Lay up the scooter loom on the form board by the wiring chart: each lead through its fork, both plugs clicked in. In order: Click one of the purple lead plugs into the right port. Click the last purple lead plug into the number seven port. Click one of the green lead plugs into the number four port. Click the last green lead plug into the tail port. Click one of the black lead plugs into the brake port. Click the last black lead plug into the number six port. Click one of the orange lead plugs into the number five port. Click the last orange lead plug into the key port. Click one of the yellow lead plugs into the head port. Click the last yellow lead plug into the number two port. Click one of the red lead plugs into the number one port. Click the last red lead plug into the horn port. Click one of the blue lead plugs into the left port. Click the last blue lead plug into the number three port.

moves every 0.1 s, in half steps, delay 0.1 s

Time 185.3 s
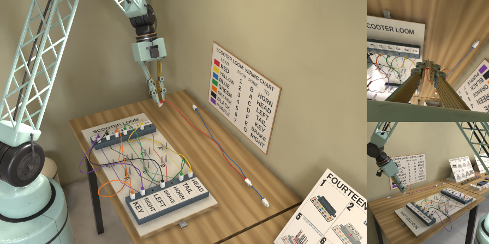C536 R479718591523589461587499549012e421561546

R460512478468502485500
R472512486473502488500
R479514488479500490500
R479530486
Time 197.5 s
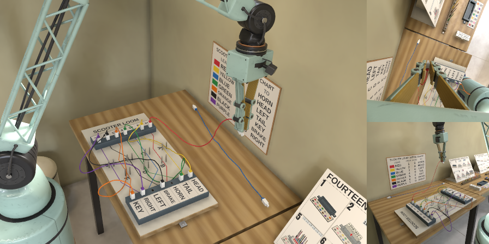C536 R551675492498599487425490434012e447548480

R414448453526494525500
R412462452526494525500
R409478450528494525500
R407492449528494525500
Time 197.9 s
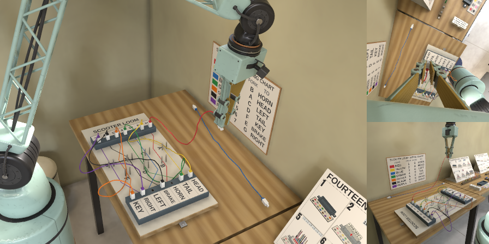C536 R533665483485599506430493429012e436543469

R409506448528494523500
R416516453526494523500
R427522459521494520500
R444524467516494515500
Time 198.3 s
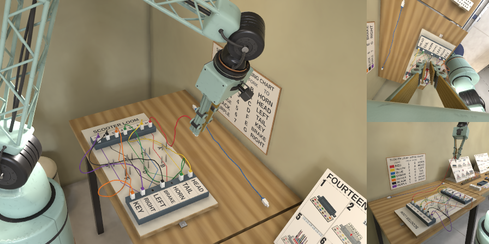C536 R515667472472593524433500425012e430541460

R458518476509496512500
R474512485504498507500
R488508492501498506500
hold
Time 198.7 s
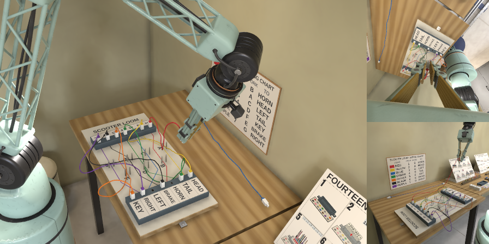C536 R507670468466589530435501424012e431541456

hold
R498500500
hold
hold
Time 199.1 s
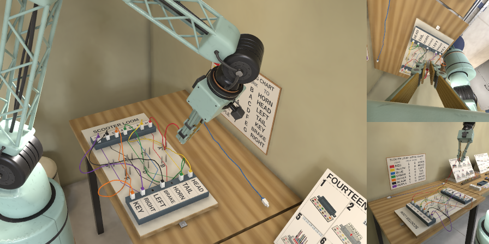C536 R507670468465589530435500424012e432541456

hold
R498502500
R498506500
R497510503500498500500
